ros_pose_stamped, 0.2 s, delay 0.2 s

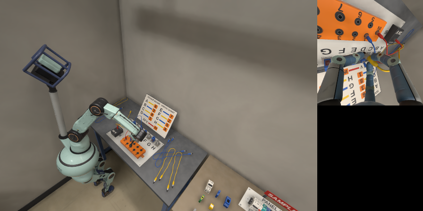R 303 -295 147, 22 59 -78, 10 78 62, 19, tips 0 -25 146, 12 4 146, -14 7 147. Base. Camera -207 -948 1191, 60 48 -64, 67 -74 7
pose: {position: {x: 0.3029, y: -0.2954, z: 0.1465}, orientation: {x: 0.083, y: 0.940, z: 0.319, w: 0.091}}
gripper: {position: 0.0188}
thumb: {thumb_x: 0.0000, thumb_y: -0.0247, thumb_z: 0.1465}
index: {index_x: 0.0115, index_y: 0.0042, index_z: 0.1456}
middle: {middle_x: -0.0136, middle_y: 0.0067, middle_z: 0.1469}
base: {forward: 0.0000, left: 0.0000, turn_left: 0.000}

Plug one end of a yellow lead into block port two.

pose: {position: {x: 0.3022, y: -0.2992, z: 0.0904}, orientation: {x: 0.157, y: 0.912, z: 0.373, w: 0.068}}
gripper: {position: 0.0035}
thumb: {thumb_x: 0.0000, thumb_y: -0.0248, thumb_z: 0.1465}
index: {index_x: 0.0023, index_y: 0.0038, index_z: 0.1421}
middle: {middle_x: -0.0052, middle_y: 0.0062, middle_z: 0.1428}
